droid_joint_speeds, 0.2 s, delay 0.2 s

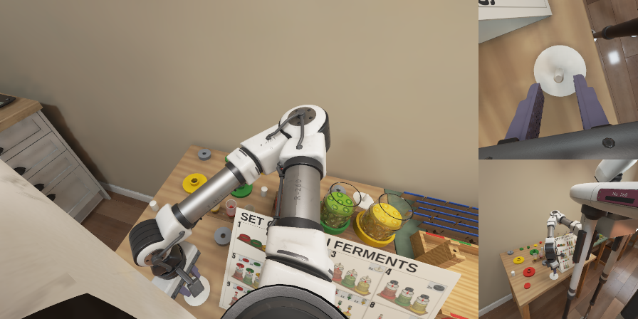R joints -10 99 -109 147 -91 78 58, 293 218 68, 3 -19 -98, -99 -10 -1, 34. Torso joints 679. Base. Camera 239 41 671, 59 35 -72, 51 -86 0

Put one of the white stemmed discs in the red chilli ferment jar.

[-0.01, -0.07, -0.15, -0.05, -0.14, -0.04, 0.03, 1.00, 0.000, 0.000, 0.000, 0.00]
